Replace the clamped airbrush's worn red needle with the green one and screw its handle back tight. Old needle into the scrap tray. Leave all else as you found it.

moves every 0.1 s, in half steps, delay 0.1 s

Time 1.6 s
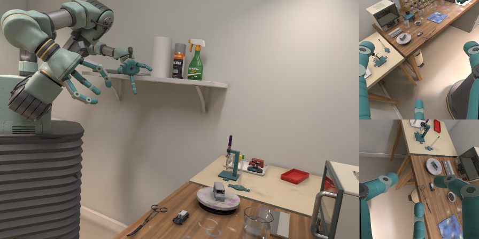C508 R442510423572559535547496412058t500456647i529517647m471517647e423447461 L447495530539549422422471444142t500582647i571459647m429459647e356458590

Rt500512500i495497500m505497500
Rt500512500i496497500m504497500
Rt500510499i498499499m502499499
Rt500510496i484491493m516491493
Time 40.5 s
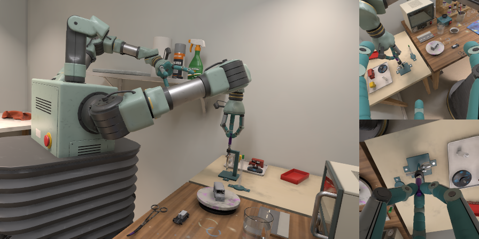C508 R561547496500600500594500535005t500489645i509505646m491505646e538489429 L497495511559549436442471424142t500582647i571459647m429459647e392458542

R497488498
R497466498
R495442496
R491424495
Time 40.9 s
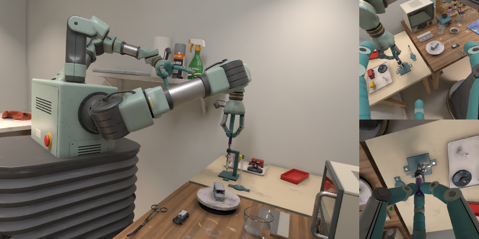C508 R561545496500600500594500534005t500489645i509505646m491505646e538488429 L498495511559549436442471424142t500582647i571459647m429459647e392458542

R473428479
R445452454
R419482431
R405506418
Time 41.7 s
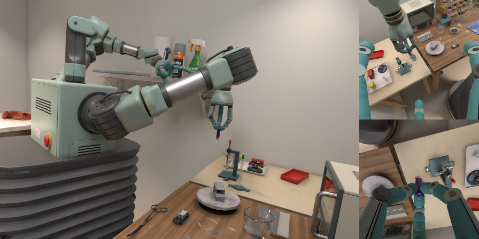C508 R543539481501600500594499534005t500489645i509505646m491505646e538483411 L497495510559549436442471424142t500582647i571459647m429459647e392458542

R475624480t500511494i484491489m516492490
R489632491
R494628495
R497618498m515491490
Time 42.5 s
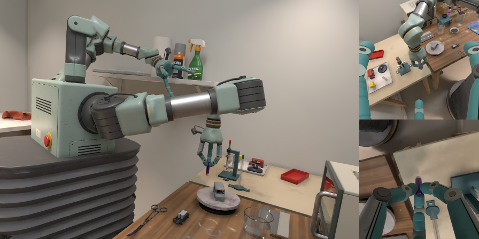C508 R538576476500600500594500534005t500489645i509505646m491505646e546503408 L498495510559549436442471424142t500582647i571459647m429459647e392458542

R498522499
R498512499
hold
hold
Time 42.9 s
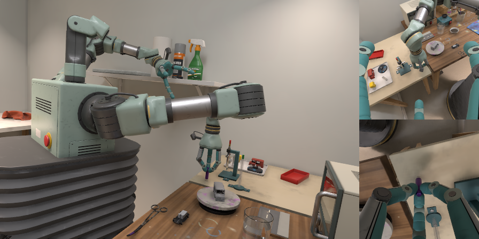C508 R538580476500600500594500534005t500489645i509505646m491505646e547506408 L498495510559549436442471424142t500582647i571459647m429459647e392458542

Rt500513493i481490488m518490488
Rt500515492i479489486m520489486
Rt500512493i483491489m516491489
R498498499t500504498i494497497m506497497
Rt500499500i501500500m499500500
Rt500498500i502501500m498501500
Rt500497500i503502500m497502500
Rt500496500i503502500m497502500
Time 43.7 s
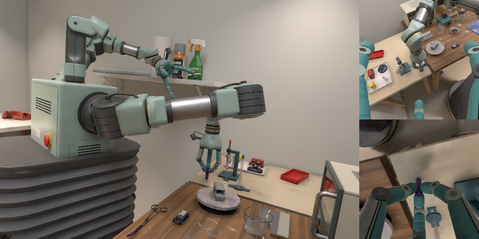C508 R538580476500600500594500534008t500487646i511506646m490506646e547506408 L497495510559549436442471424142t500582647i571459647m429459647e392458542

Rt500492500i507505500m493504500
R497496500t500494501
Ri505503500m495503501
hold
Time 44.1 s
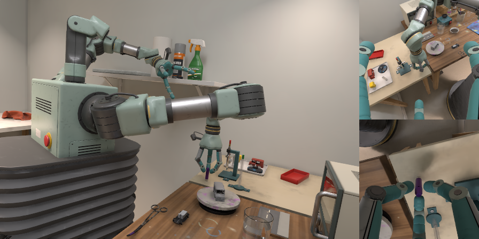C508 R538581476500600500594500534021t500481646i516509646m484509646e547506408 L498495510559549436442471424142t500582647i571459647m429459647e392458542

Rt500499500
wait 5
R498494499
R498476499
R498454499
R496426499500508500500
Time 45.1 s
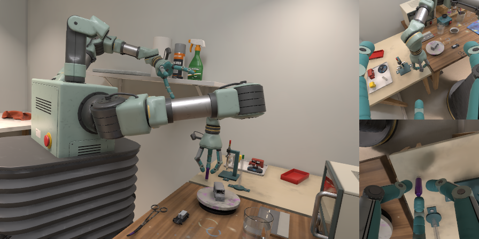C508 R538580477500600500594500535026t500479646i518510646m482510647e547505408 L498495510559549436442471424142t500582647i571459647m429459647e392458542

R496404499500516500500
R496384499500524500500
R499370502500532500500
R511364511500542500500
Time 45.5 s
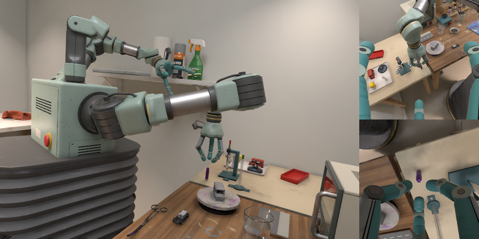C508 R538566476500600500596500528026t500479646i518510646m482510647e545498407 L498495510559549436442471424142t500582647i571459647m429459647e392458542

R529372525500554500500
R553402546499564502500
R572434564500572500500
R588464576498576499500
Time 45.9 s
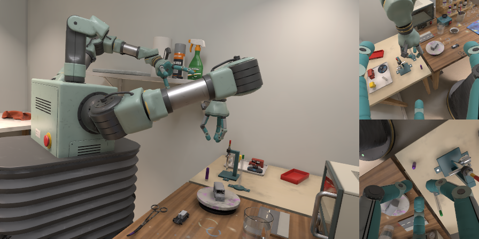C508 R542546480500600501600500501026t500479646i518510646m482510647e541489409 L497495510559549436442471424142t500582647i571459647m429459647e392458542

R592486580498574499500
R581516569498564499500
R561542552501548498500
R535558530501530498500
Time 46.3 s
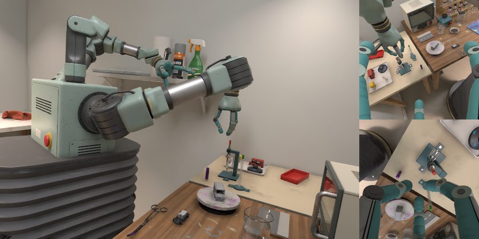C508 R556543492499600499592501461026t500479646i518510646m482510647e539488424 L498495511559549436442471424142t500582647i571459647m429459647e392458542

R517558514
R505540504
R500522500
hold
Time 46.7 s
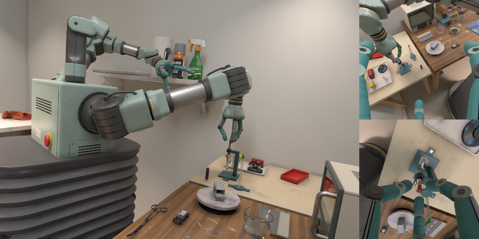C508 R561552496499600500586500449026t500479646i518510646m482510647e540494429 L498495510559549436442471424142t500582647i571459647m429459647e392458542

hold
hold
hold
Rt500504501i496498501m505497500
R498496496
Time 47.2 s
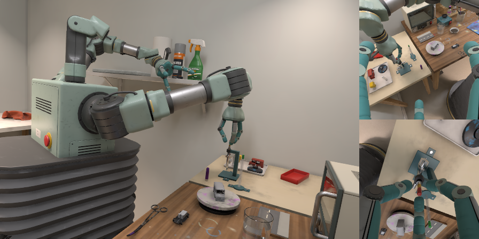C508 R561553496500600500586500449026t500479646i518510646m482510647e540494428 L497495511559549436442471424142t500582647i571459647m429459647e392458542

Rt500505500i496498500
Rt500506500i494497500m505497500
Rt500506500i494497500m505497500
Rt500505500i495497500m505497500
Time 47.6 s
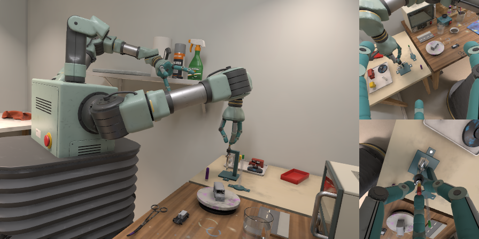C508 R561553496500600500586500449016t500484647i514508647m487508647e541494428 L497495510559549436442471424142t500582647i571459647m429459647e392458542

Rt500506499i494496499m505497499
Rt500506499i494496499m505497499
Rt500501499i498499499m502499499
Rt500507496i490494494m510494494
Rt500514492i482489487m518490487
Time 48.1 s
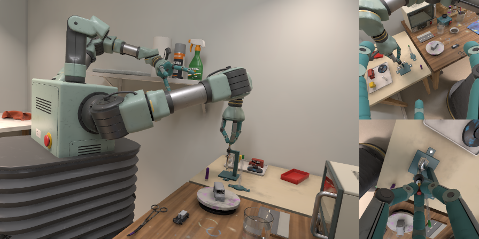C508 R561553496500600500586500449005t500490647i509505648m491505647e541494428 L497495511559549436442471424142t500582647i571459647m429459647e392458542

Rt500518489i477487482m523487482
Ri478487483m522488483
Rm521488485
Ri479487484
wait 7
R497492500
R497486500
R497474500
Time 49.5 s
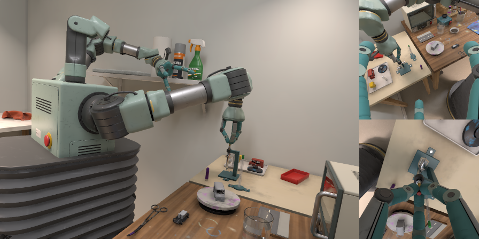C508 R561553496500600500586500449002t500491646i507505646m493504646e541494428 L498495510559549436442471424142t500582647i571459647m429459647e392458542

R498460499
R497444498
R497420498
R496394499
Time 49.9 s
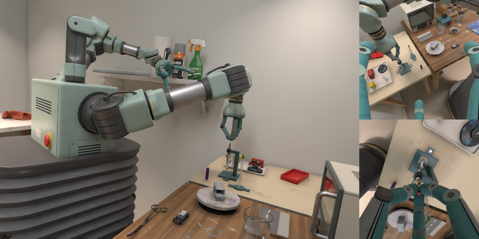C508 R562548496500600500586500449001t500491646i507505646m493504646e539492429 L497495510559549436442471424142t500582647i571459647m429459647e392458542

R496376499
R506374499502498497500i480486484m521488484
R524386499509496489500
R551428497518494481500
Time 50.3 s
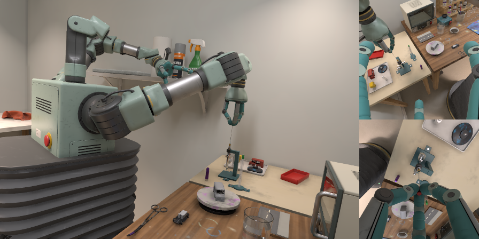C508 R562530496500600500586500449001t500491646i507505646m493504646e534482431 L497495510559549436442471424142t500582647i571459647m429459647e392458542

R582486496525492471500
R602534496533492465500
R615564496536490460500
R618572498539490457500
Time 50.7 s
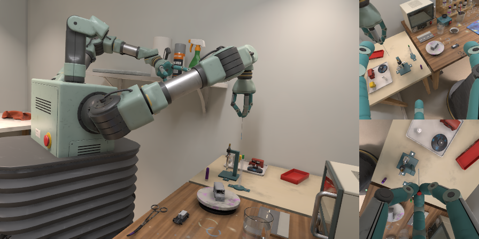C508 R573524496513598512588494453001t500491646i508505646m493504646e535481427 L497495511559549436442471424142t500582647i571459647m429459647e392458542

R617572500539490457500
R615572499537490456500
R615572499536490454500
R615574499536490454500
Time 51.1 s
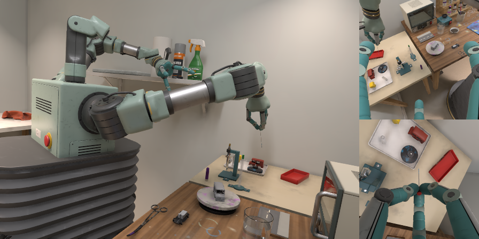C508 R594537496535588532588482455001t500491646i508505646m493504646e543494414 L498495510559549436442471424142t500582647i571459647m429459647e392458542

R617576500536490454500
R617578500534492453500
R617578500535492452500
R608586498533494452500
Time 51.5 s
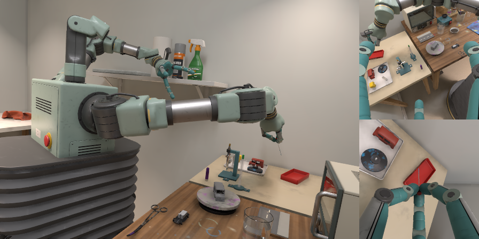C508 R614549497553569550584469455001t500491646i508505646m493504646e547510406 L498495510559549436442471424142t500582647i571459647m429459647e392458542

R592596499530494455500
R565600498524496463500
R537592498518496474500
R516568500511498483500
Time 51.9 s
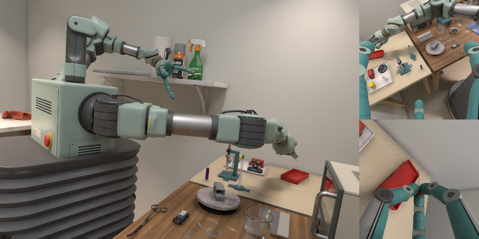C508 R631563497565545561576457451001t500491646i508505646m493504646e549527405 L498495510559549436442471424142t500582647i571459647m429459647e392458542

R504538498
hold
hold
hold
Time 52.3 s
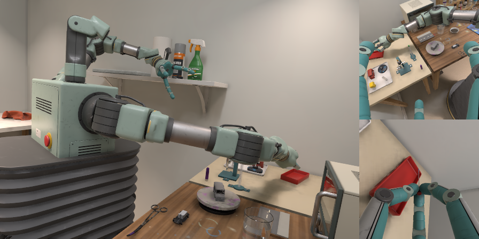C508 R633571497567537564573453450001t500491646i508505646m493504646e548536406 L498495510559549436442471424142t500582647i571459647m429459647e392458542

Ri479486483m521489485
R494500501
R496516502500498500500
R495534503500494500500
R496546502
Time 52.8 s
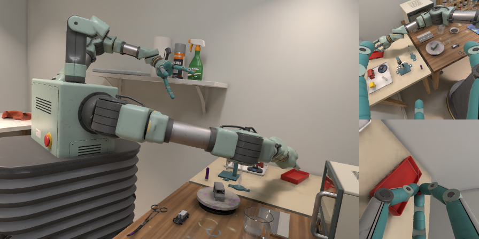C508 R633572497567537564573453450001t500491646i508505646m493504646e548537406 L498495510559549436442471424142t500582647i571459647m429459647e392458542

R496544502
R497530500
hold
hold
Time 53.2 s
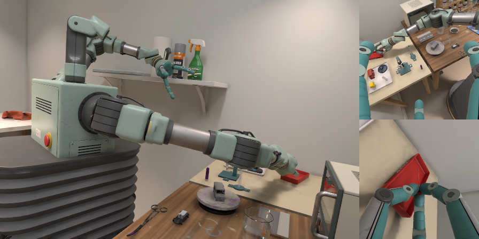C508 R633580497566537565574453452001t500491646i508505646m493504646e547541408 L498495510559549436442471424142t500582647i571459647m429459647e392458542

hold
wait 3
R493496499
hold
hold
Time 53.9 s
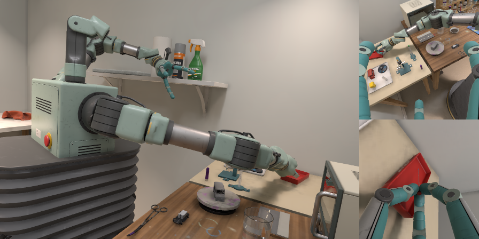C508 R633580497566537566574453452001t500491646i508505646m493504646e547541409 L498495510559549436442471424142t500582647i571459647m429459647e392458542

Rm520488486
hold
hold
Rt500509496i489492493m511494494
Rt500501500i500500501m501500500
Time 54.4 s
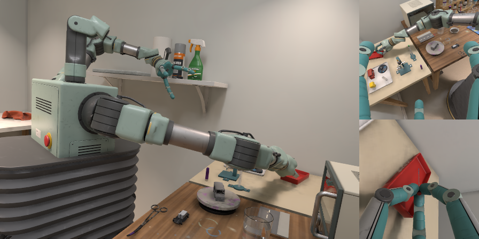C508 R633580497566537566574454452001t500491646i508505646m493504646e547541408 L498495510559549436442471424142t500582647i571459647m429459647e392458542

Rt500498500i501501500m499501500
Rt500497499i502501499m498501499
Rt500497499i503502499m497501499
Rt500492500i507504500m492504500
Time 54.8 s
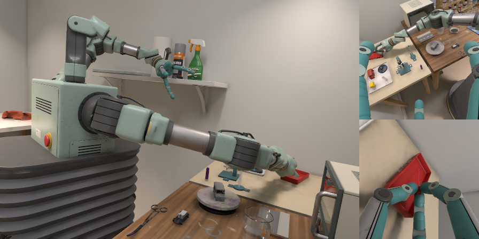C508 R633580497566537566574454452006t500488646i510506647m491505647e547541408 L498495510559549436442471424142t500582647i571459647m429459647e392458542

Rt500492500i508505500m491505500
hold
Rt500497500m496503500
Rm498501501
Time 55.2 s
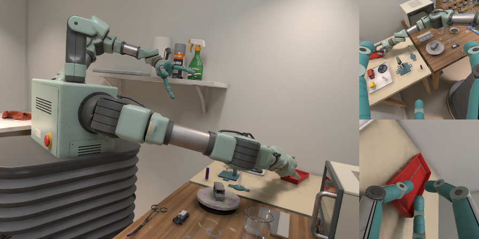C508 R633580497566537566574453452023t500480646i517510646m484509646e547541408 L498495510559549436442471424142t500582647i571459647m429459647e392458542

hold
hold
hold
hold
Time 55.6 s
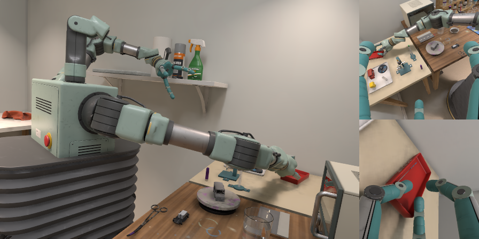C508 R633580497566537566574454452026t500479646i518511646m482510647e547541408 L498495510559549436442471424142t500582647i571459647m429459647e392458542

hold
hold
R493482499498500503500
R491460498491500508500
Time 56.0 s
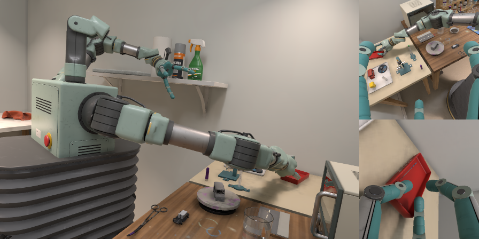C508 R633580497566537565574454452026t500479646i518511646m482510647e547541408 L498495510559549436442471424142t500582647i571459647m429459647e392458542

R492432494485500513500
R492412491480500520500
R485396486475500526500e502390520
R471384485468500531500e496396522
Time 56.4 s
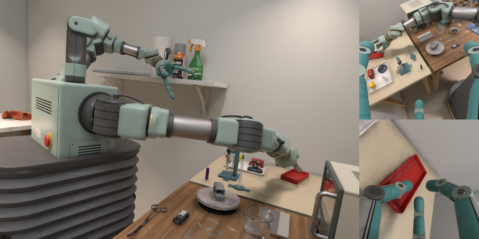C508 R633571496563547562578456455026t500479646i518511646m482510647e549529409 L498495510559549436442471424142t500582647i571459647m429459647e392458542

R450382479463498537500
R423396468461498540500
R403418455461498540500
R387446447462500539500
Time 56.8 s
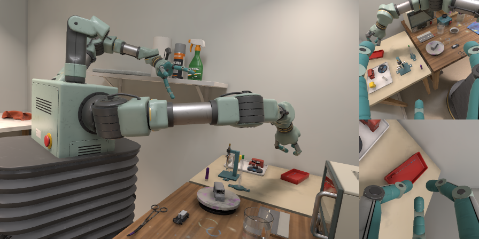C508 R625554492551570551586464463026t500479646i518511646m482510647e548512410 L498495510559549436442471424142t500582647i571459647m429459647e392458542

R379466441463500537500
R376478438463502534500
R376482438464500533500
R376484438464500533500
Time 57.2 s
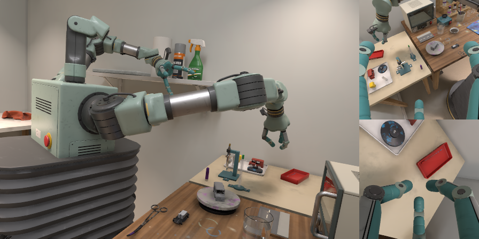C508 R606549483534587535592476469026t500479646i518511646m482510647e545500405 L498495510559549436442471424142t500582647i571459647m429459647e392458542

R376484438464500533500
R377484439463502534500
R377488439464502536500
R378498442466502534500e492480497
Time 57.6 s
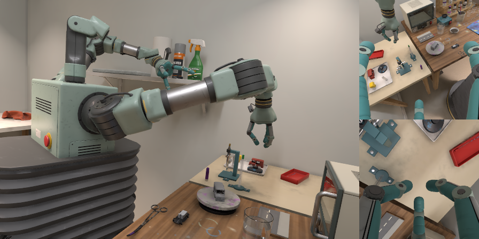C508 R586547473517597517595488473026t500479646i518511646m482510647e542492401 L498495510559549436442471424142t500582647i571459647m429459647e392458542

R393516449469500529500
R423542462477500520500
R454560477485500513500
R476566489
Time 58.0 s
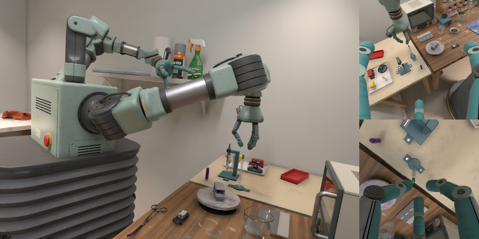C508 R569550465502600502596499474026t500479646i518511646m482510647e541489399 L497495510559549436442471424142t500582647i571459647m429459647e392458542

R491556495
R494534498
hold
hold
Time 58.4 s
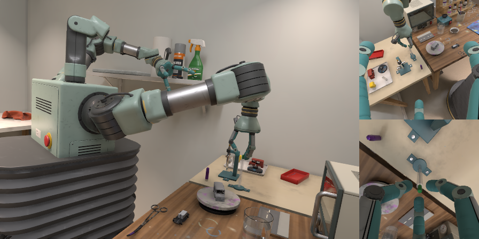C508 R568559464499600500596500473026t500479646i518511646m482510647e543493398 L498495510559549436442471424142t500582647i571459647m429459647e392458542

R497498500
hold
Rt500501501i499499501m503499500
R499496502t500504501i496498501m505497500
R499496504t500504500i496497500
R499498504t500506500i495497500m505497500
